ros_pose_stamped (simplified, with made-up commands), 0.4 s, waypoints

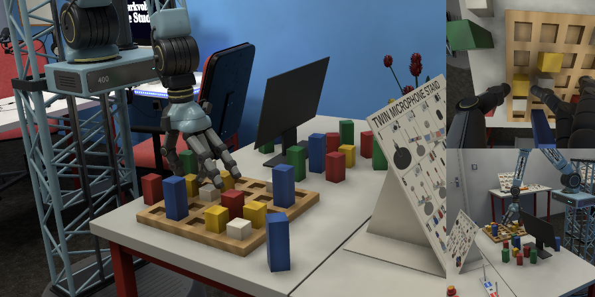R 546 -101 875, 2 0 -100, 100 8 2, 40, tips 0 -33 176, 30 115 165, 0 30 178, -30 113 166. Camera 1394 -863 1302, -66 68 -31, 73 67 -7
pose: {position: {x: 0.5460, y: -0.1011, z: 0.8755}, orientation: {x: 0.680, y: 0.734, z: 0.008, w: 0.005}}
gripper: {position: 0.0396}
thumb: {thumb_x: 0.0000, thumb_y: -0.0327, thumb_z: 0.1756}
index: {index_x: 0.0303, index_y: 0.1151, index_z: 0.1647}
middle: {middle_x: 0.0000, middle_y: 0.0302, middle_z: 0.1776}
ring: {ring_x: -0.0303, ring_y: 0.1131, ring_z: 0.1659}

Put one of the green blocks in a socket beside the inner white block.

pose: {position: {x: 0.5286, y: -0.0854, z: 0.9055}, orientation: {x: 0.669, y: 0.744, z: 0.006, w: 0.004}}
gripper: {position: 0.0490}
thumb: {thumb_x: 0.0000, thumb_y: -0.0376, thumb_z: 0.1756}
index: {index_x: 0.0303, index_y: 0.1250, index_z: 0.1568}
middle: {middle_x: 0.0000, middle_y: 0.0352, middle_z: 0.1776}
ring: {ring_x: -0.0303, ring_y: 0.1237, ring_z: 0.1578}
